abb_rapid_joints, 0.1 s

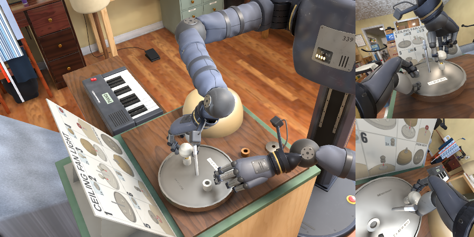R joints 94 24 -96 82 67 -109 128, 602 -183 92, -1 2 -100, 27 -96 -2, 37, tips 14 19 124, 24 70 126, 6 71 126, -10 43 56, -22 42 51. L joints 52 29 -69 103 9 -35 78, 590 -58 59, 31 -60 -74, -83 21 -52, 19, tips 16 -30 124, 24 -64 125, 6 -64 125, -10 -40 66, -22 -39 59. Torso joints 653. Camera 1018 266 778, -49 -55 -67, -68 73 -9
T_ROB_R: MoveAbsJ [93.6,24.2,-96.3,82.2,66.6,-109.0,128.0], vmax, fine, tool0;
T_ROB_R: g_MoveTo 36.5;
T_ROB_R: Set_thumb [14.2,19.2,124.5];
T_ROB_R: Set_index [24.1,70.2,125.8];
T_ROB_R: Set_middle [6.4,71.3,125.6];
T_ROB_R: Set_ring [-9.9,43.2,55.9];
T_ROB_R: Set_little [-22.1,41.7,50.7];
T_ROB_L: MoveAbsJ [52.0,28.8,-69.5,102.9,8.7,-35.1,78.3], vmax, fine, tool0;
T_ROB_L: g_MoveTo 19.0;
T_ROB_L: Set_thumb [15.8,-29.8,123.7];
T_ROB_L: Set_index [23.6,-63.9,125.0];
T_ROB_L: Set_middle [5.8,-63.7,125.0];
T_ROB_L: Set_ring [-10.0,-40.1,66.1];
T_ROB_L: Set_little [-21.6,-39.0,59.4];
Set_torso [653.3];

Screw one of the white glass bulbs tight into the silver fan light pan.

T_ROB_R: MoveAbsJ [96.5,30.7,-98.7,89.2,66.9,-96.4,110.5], vmax, fine, tool0;
T_ROB_R: g_MoveTo 45.5;
T_ROB_R: Set_thumb [14.7,14.2,124.5];
T_ROB_R: Set_index [24.1,76.3,125.8];
T_ROB_R: Set_middle [6.4,76.9,125.6];
T_ROB_R: Set_ring [-9.9,42.3,57.4];
T_ROB_R: Set_little [-21.4,41.2,52.6];
T_ROB_L: MoveAbsJ [51.5,28.6,-69.9,102.1,8.4,-35.0,78.2], vmax, fine, tool0;
T_ROB_L: g_MoveTo 41.4;
T_ROB_L: Set_thumb [7.4,-7.4,125.6];
T_ROB_L: Set_index [23.6,-64.1,125.1];
T_ROB_L: Set_middle [5.8,-63.9,125.0];
T_ROB_L: Set_ring [-10.1,-40.2,66.5];
T_ROB_L: Set_little [-21.4,-39.1,59.8];
Set_torso [652.2];
